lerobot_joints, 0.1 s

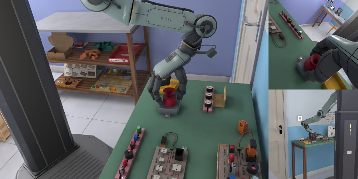R joints -40 38 36 -11 -110 170, 489 260 50, 6 -6 -100, -64 -77 1, 51, tips 20 21 148, 31 91 150, 8 91 150, -14 49 80. Torso joints 680. Base. Camera 897 -296 529, -61 58 -53, 73 67 -10
{"j1.pos": -39.7, "j2.pos": 37.7, "j3.pos": 36.4, "j4.pos": -11.0, "j5.pos": -110.3, "j6.pos": 170.4, "grip.pos": 44, "thumb_x.pos": 19.8, "thumb_y.pos": 21.0, "thumb_z.pos": 148.5, "index_x.pos": 31.2, "index_y.pos": 91.1, "index_z.pos": 150.1, "middle_x.pos": 8.2, "middle_y.pos": 90.9, "middle_z.pos": 149.9, "ring_x.pos": -13.6, "ring_y.pos": 48.6, "ring_z.pos": 79.8, "t1.pos": 679.7, "forward.pos": 0.0, "left.pos": 0.0, "turn_left.pos": 0.0}

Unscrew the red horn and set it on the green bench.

{"j1.pos": -39.7, "j2.pos": 37.7, "j3.pos": 36.4, "j4.pos": -11.0, "j5.pos": -110.3, "j6.pos": 170.4, "grip.pos": 36, "thumb_x.pos": 19.8, "thumb_y.pos": 26.0, "thumb_z.pos": 148.5, "index_x.pos": 30.7, "index_y.pos": 85.9, "index_z.pos": 150.0, "middle_x.pos": 8.2, "middle_y.pos": 85.7, "middle_z.pos": 149.9, "ring_x.pos": -13.6, "ring_y.pos": 48.6, "ring_z.pos": 79.9, "t1.pos": 679.7, "forward.pos": 0.1, "left.pos": 0.0, "turn_left.pos": 0.0}
